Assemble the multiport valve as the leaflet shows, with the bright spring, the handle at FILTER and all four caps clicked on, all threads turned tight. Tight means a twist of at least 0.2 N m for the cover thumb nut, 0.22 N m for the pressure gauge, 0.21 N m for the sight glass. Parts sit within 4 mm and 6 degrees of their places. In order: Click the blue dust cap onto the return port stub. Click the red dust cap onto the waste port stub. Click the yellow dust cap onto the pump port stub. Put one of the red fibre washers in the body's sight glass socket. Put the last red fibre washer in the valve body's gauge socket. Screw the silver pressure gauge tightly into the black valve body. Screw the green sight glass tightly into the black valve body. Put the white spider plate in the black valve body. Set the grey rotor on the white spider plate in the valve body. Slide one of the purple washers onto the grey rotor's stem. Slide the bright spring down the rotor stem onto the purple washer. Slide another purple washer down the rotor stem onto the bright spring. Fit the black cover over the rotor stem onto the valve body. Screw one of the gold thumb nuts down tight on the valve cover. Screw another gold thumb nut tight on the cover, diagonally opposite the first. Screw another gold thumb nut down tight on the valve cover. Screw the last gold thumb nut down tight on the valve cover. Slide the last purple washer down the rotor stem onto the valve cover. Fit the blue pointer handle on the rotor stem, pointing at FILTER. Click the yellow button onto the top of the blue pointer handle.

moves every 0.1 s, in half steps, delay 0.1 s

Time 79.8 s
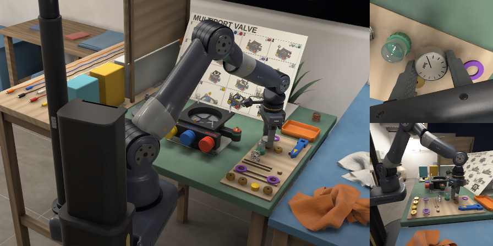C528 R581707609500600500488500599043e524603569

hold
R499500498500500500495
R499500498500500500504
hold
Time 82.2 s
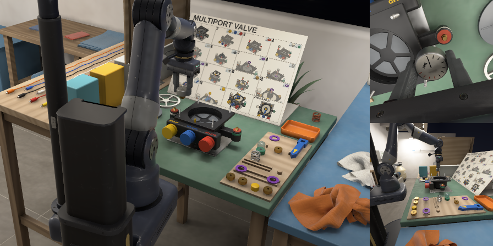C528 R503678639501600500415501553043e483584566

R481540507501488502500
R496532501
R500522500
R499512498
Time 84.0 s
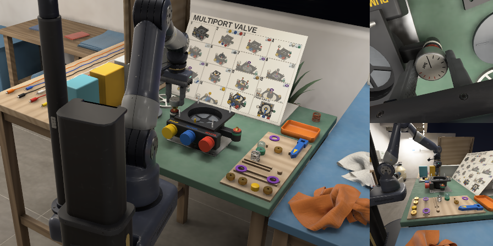C528 R499688641500600500411500547043e482587572

R499514498
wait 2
R499508498
R499502498
R499498498
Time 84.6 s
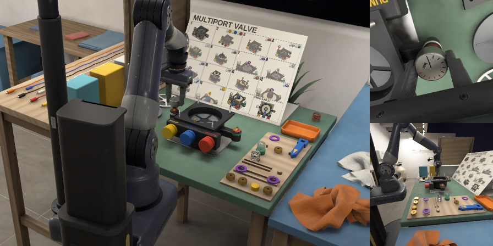C528 R499688641500600500412500547043e482587572

R499494498
hold
hold
hold
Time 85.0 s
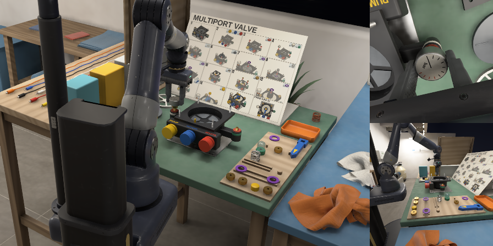C528 R499688641500600500411500547043e482586571

R502498499
R502500499
R502504499
R499508498
R499508498
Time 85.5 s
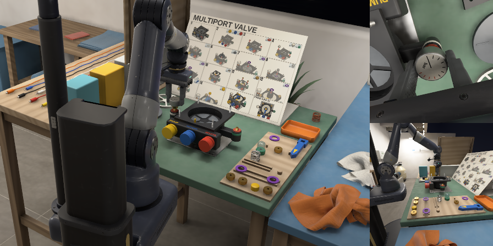C528 R499689641500600500412500547043e482587572

R501510497
hold
hold
R501502497499546498500
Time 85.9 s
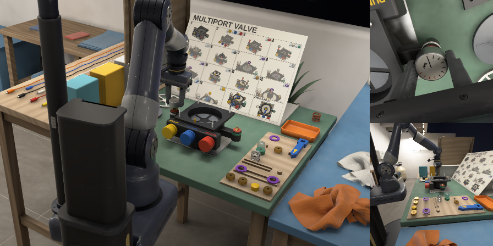C528 R499690641500600500411500547043e482587572

R501502497497594499492
R501502497498614501500
R501502497500612500500
R501502497499612498500
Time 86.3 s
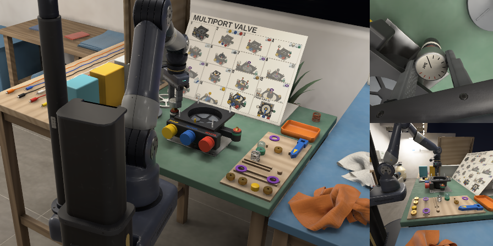C528 R499690641500600500458500591043e483587572

R501502497497614499500
R501502497498612501500
R501502497500614500500
R499502498498614501500
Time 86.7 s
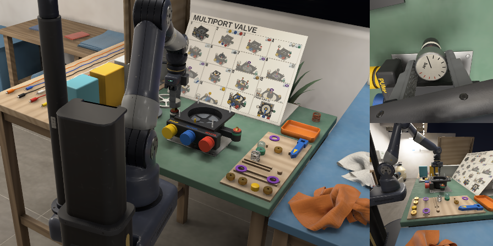C528 R499690641500600500541500591043e482587572

R499502498498612501500
R501502497500614500500
R502502499500614500500
R502502499500612500500
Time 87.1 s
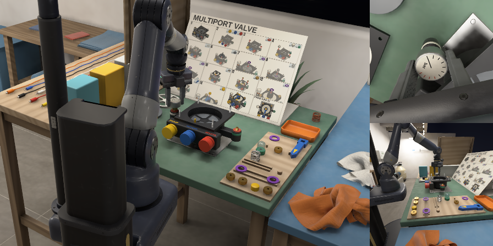C528 R499690641500600500595500530043e482587572

R502502499500612500500
R502502499500612500500
R502502499500614500500
R502502499500614500500
